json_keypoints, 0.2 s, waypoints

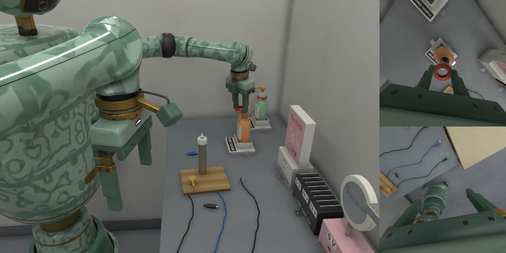R 401 -216 344, 0 0 -100, 0 -100 0, 110. L 522 474 187, 6 9 -99, 74 -67 -1, 42. Base. Camera 599 -565 637, -23 86 -46, 97 25 -3
{"right": {"points": [400.8, -215.7, 464.0, 400.7, -150.9, 343.9, 400.7, -280.9, 344.1]}, "left": {"points": [514.3, 463.5, 306.1, 544.6, 453.1, 186.4, 499.0, 494.5, 187.1]}, "base": [0.0, 0.0, 0.000]}

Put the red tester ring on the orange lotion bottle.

{"right": {"points": [400.6, -215.9, 464.0, 400.6, -151.1, 343.9, 400.5, -281.1, 344.1]}, "left": {"points": [509.6, 459.8, 299.7, 543.9, 460.6, 181.8, 505.6, 495.3, 182.2]}, "base": [0.2, 0.1, -0.001]}
